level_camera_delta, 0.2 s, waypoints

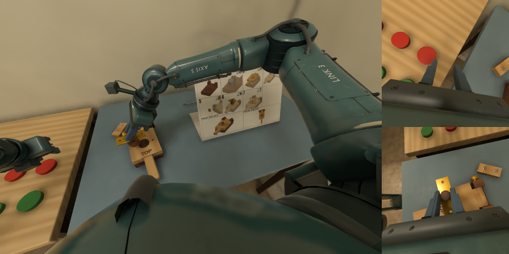R -203 326 264, -56 80 -22, -35 1 94, 22. L -478 375 215, -34 82 46, 80 0 59, 37. Base. Head -18 48. Camera 465, 0 74 67, 100 0 0

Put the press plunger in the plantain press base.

R516512523500499500491 L500500500 B500500500 E500500
